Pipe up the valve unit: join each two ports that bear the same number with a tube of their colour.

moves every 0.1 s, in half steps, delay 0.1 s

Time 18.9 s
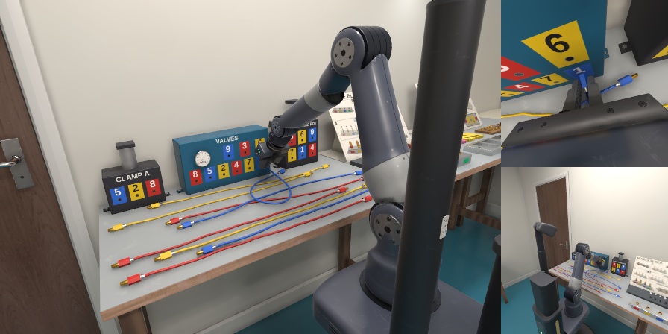C519 R508585505469576558589501546015e559493410

hold
R504498495500502500517
R503498496
R503498498
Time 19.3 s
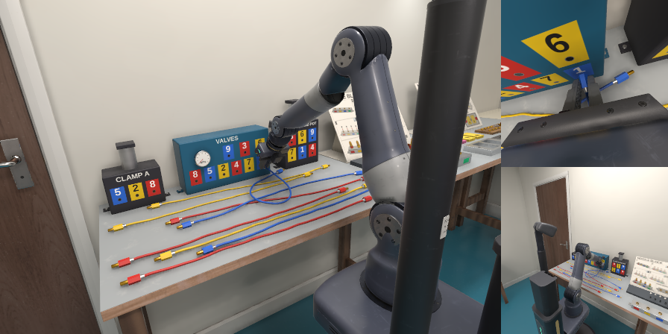C519 R508585505470576558589501546015e559493410

R503496498
R510480490
R523460480500504500500
R554450486500526500500
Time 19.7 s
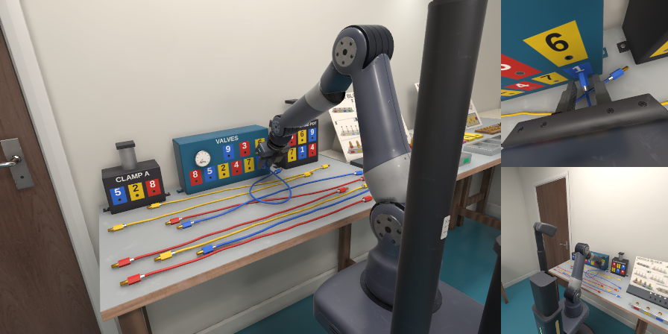C519 R509583504470576558589501545032e560492408

R582454500500548500500
R592468513500560500500
R589482524497564499500
R585490529499566498500
